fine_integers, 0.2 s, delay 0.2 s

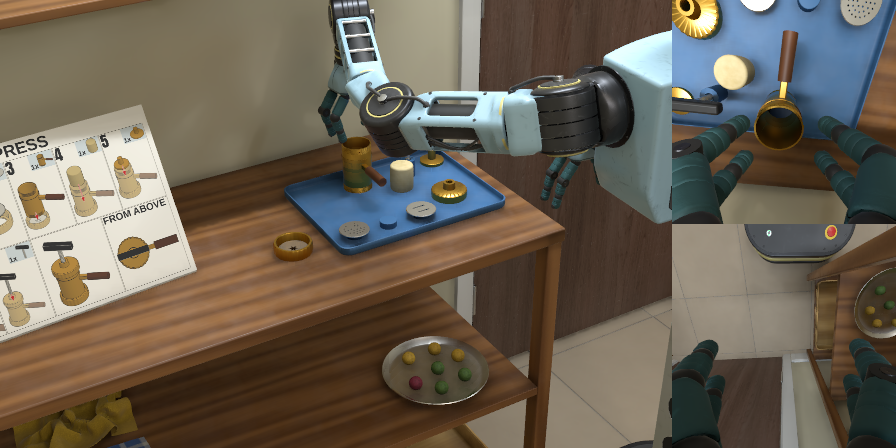R 407 -64 -26, 0 0 -100, 0 100 0, 112, tips 19 -66 131, 19 66 131, -19 66 131, -19 -66 131. L 580 340 135, -1 0 -100, -16 99 0, 59, tips 18 37 131, 19 -38 131, -19 -37 131, -19 37 131. Base. Camera -991 1035 948, 79 -33 -51, -41 -91 -5
40659,-6373,-2561,-6,-31390,37,11170,1857,-6584,13116,1857,6568,13122,-1857,6568,13122,-1857,-6568,13122,57998,33970,13508,2457,-31251,-64,5886,1828,3741,13109,1857,-3765,13099,-1857,-3736,13098,-1857,3716,13107,0,0,0

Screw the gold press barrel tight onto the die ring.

40640,-6350,-2549,-4,-31400,20,11170,1857,-6583,13117,1857,6567,13123,-1857,6567,13123,-1857,-6567,13123,58403,33474,13051,2727,-31303,-37,5938,1828,3762,13110,1857,-3801,13100,-1857,-3767,13099,-1857,3749,13108,-1,7,-3
